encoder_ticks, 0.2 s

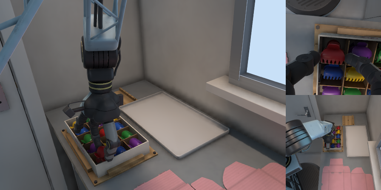R joints 53 38 63 134 -45 45 -19, 480 8 77, -13 5 -99, 46 89 -2, 45, tips 0 -36 176, 30 120 161, 0 31 178, -30 118 162. Torso joints 458. Base. Camera 47 -392 527, 77 45 -46, 47 -88 -8
2654,2483,2763,3567,1539,2559,1830,45,0,-36,176,30,120,161,0,31,178,-30,118,162,458,0,0,2048

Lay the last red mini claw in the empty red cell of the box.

2655,2481,2766,3567,1543,2561,1829,47,0,-38,176,30,120,161,0,32,178,-30,118,163,458,0,0,2048
